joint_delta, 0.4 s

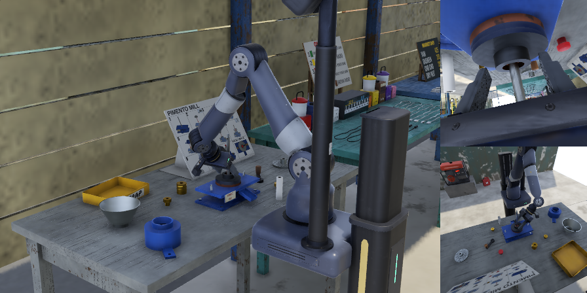R joints -7 42 100 -57 57 -47, 476 -109 106, 6 -71 -70, 100 9 0, 63. Torso joints 520. Base. Camera -799 1441 817, 62 -73 -29, -77 -64 -1

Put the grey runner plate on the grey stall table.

R504505500495496503460 B500500500
